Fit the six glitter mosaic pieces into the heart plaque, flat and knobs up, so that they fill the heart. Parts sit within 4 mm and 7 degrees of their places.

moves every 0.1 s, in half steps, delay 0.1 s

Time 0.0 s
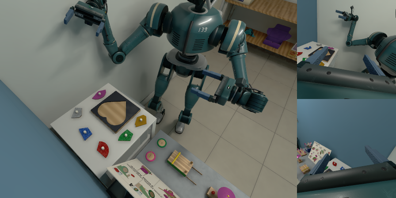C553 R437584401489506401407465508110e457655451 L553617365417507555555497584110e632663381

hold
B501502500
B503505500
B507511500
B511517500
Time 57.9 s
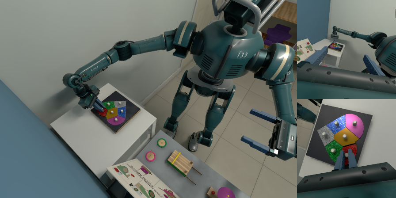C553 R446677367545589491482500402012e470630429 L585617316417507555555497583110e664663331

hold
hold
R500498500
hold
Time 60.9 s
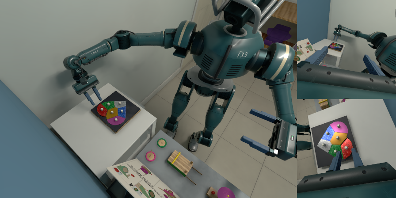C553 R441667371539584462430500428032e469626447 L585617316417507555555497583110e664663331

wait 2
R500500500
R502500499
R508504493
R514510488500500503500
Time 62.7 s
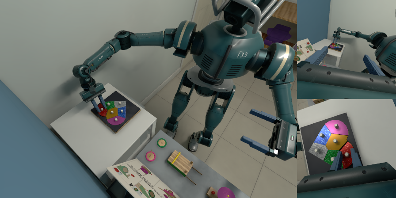C553 R446676366533587462430495429022e470627450 L585617316417507555555497583110e664663331

hold
hold
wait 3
R502500499
hold
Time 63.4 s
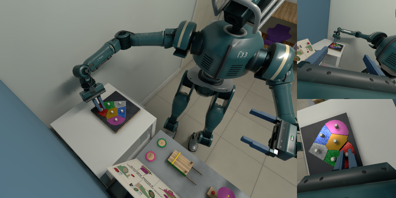C553 R446676366533587462430495429012e470627450 L585617316417507555555497583110e664663331

R503498497500498500500
R503498497500498497500
R502500499499500496500
R500502500499500493500
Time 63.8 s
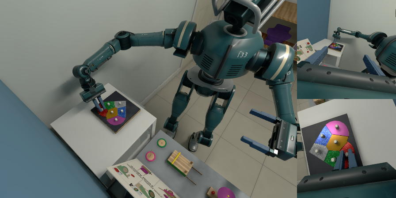C553 R446676366534586462430496428012e470627449 L585617316417507555555497583110e664663331

R498504501499500493500
R500504500499500493500
R500506500500500494500
R500504500500500497500
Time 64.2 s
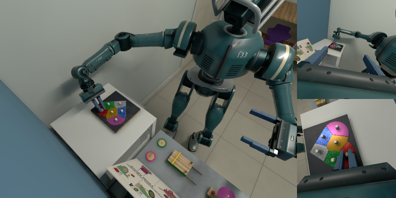C553 R446677366538584462430499428012e470628448 L585617315417507555555497583110e664663331

R500504500
hold
hold
R500502500500500500520
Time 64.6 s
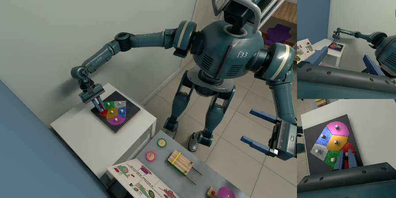C553 R446677366539584462430500428012e470629447 L585617316417507555555497583110e664663331

hold
hold
hold
hold
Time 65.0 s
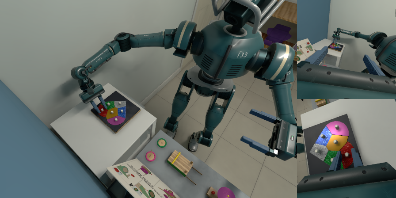C553 R446677366539584462430500428032e470629447 L585617316417507555555497583110e664663331

R500500500
R500494500
R501484502
R500466506500504500500
R498450513500510500500
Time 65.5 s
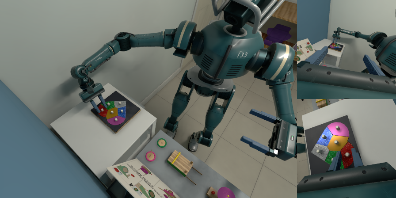C553 R446675366539584462430500429032e470628448 L585617315417507555555497583110e664663331

R497440524500516500500
R497440534500524500500
R497442545500530500500
R496446556500530500500
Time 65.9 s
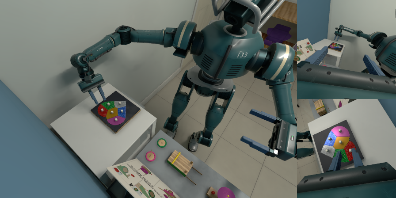C553 R446664370534584458422499437032e470623455 L585617315417507555555497583110e664663331

R494452561500530500500
R494462558500530500500
R495472546500528500500
R496482532500522500500
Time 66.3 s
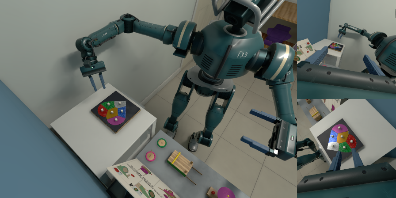C553 R444654382523584451410499456032e475615471 L585617316417507555555497583110e664663331

R497492518500512500500
hold
hold
R500500500
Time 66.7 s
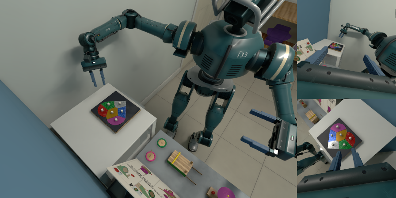C553 R444652387518584449406499466032e478611476 L585617316417507555555497583110e664663331

hold
hold
hold
hold
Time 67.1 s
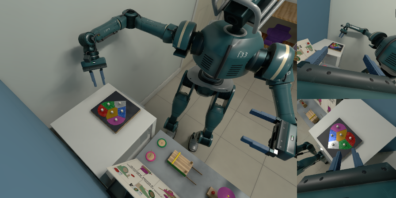C553 R444652387518584449406499465032e478611476 L585617316417507555555497583110e664663331

hold
hold
hold
hold
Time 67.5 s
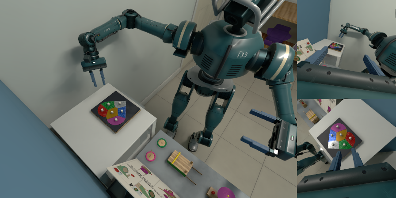C553 R444652387518584449406499465032e478611476 L585617316417507555555497583110e664663331

done
